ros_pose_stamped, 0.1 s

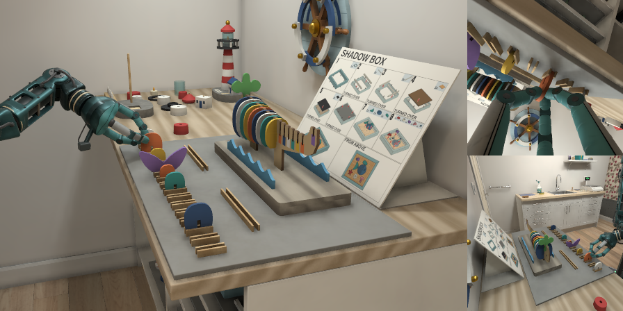R 217 464 59, 56 59 -57, -73 69 0, 2, tips 0 -14 151, 6 3 152, -5 3 152. Base. Camera 970 -478 406, -44 84 -32, 89 47 0
pose: {position: {x: 0.2173, y: 0.4640, z: 0.0586}, orientation: {x: -0.351, y: 0.815, z: 0.181, w: 0.425}}
gripper: {position: 0.0017}
thumb: {thumb_x: 0.0000, thumb_y: -0.0144, thumb_z: 0.1514}
index: {index_x: 0.0060, index_y: 0.0035, index_z: 0.1521}
middle: {middle_x: -0.0054, middle_y: 0.0031, middle_z: 0.1523}
base: {forward: 0.0000, left: 0.0000, turn_left: 0.000}

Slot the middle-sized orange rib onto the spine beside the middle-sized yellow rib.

pose: {position: {x: 0.2173, y: 0.4641, z: 0.0591}, orientation: {x: -0.351, y: 0.815, z: 0.181, w: 0.425}}
gripper: {position: 0.0258}
thumb: {thumb_x: 0.0000, thumb_y: 0.0089, thumb_z: 0.1375}
index: {index_x: -0.0238, index_y: -0.0134, index_z: 0.1263}
middle: {middle_x: 0.0244, middle_y: -0.0138, middle_z: 0.1255}
